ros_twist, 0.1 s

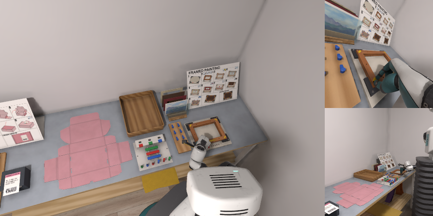R 275 -465 45, 16 -19 -97, 25 -94 23, 0, tips 15 39 124, 16 55 125, 7 45 63, -10 42 56, -22 41 51. Base. Camera 40 169 1292, 40 -42 -82, -66 -75 6

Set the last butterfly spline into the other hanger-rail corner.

twist: {linear: {x: -0.010, y: -0.006, z: -0.005}, angular: {x: -0.01, y: 0.05, z: 0.00}}
gripper: {position: 0.000}
thumb: {thumb_x: 0.000, thumb_y: 0.000, thumb_z: 0.000}
index: {index_x: 0.000, index_y: 0.000, index_z: 0.000}
middle: {middle_x: 0.000, middle_y: 0.000, middle_z: 0.000}
ring: {ring_x: 0.000, ring_y: 0.000, ring_z: 0.000}
little: {little_x: 0.000, little_y: 0.000, little_z: 0.000}
cmd_vel: {linear: {x: 0.000, y: 0.000}, angular: {z: 0.00}}
